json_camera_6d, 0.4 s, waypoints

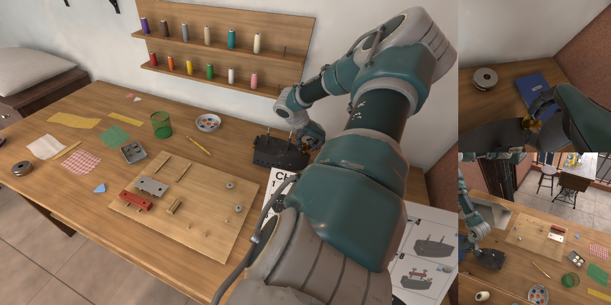R 277 -20 790, 1 72 69, 100 -7 6, 25, tips 15 27 124, 24 67 125, 6 67 125, -10 41 63, -22 40 58. Base. Head -60 45. Camera 658, 0 -71 -71
{"arm": {"position": [0.277, -0.020, 0.790], "rotation": [-0.089, -0.690, 0.719, 0.996, -0.069, 0.057], "gripper": 0.025, "thumb": [0.015, 0.027, 0.124], "index": [0.024, 0.067, 0.125], "middle": [0.006, 0.067, 0.125], "ring": [-0.010, 0.041, 0.063], "little": [-0.022, 0.040, 0.058]}, "base": [0.000, 0.000, 0.000], "head": [-1.039, 0.779]}

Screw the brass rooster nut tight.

{"arm": {"position": [0.277, -0.043, 0.767], "rotation": [-0.137, -0.686, 0.715, 0.991, -0.103, 0.091], "gripper": 0.025, "thumb": [0.015, 0.027, 0.124], "index": [0.024, 0.067, 0.125], "middle": [0.006, 0.067, 0.125], "ring": [-0.010, 0.040, 0.066], "little": [-0.021, 0.039, 0.059]}, "base": [0.000, 0.000, 0.000], "head": [-1.039, 0.780]}
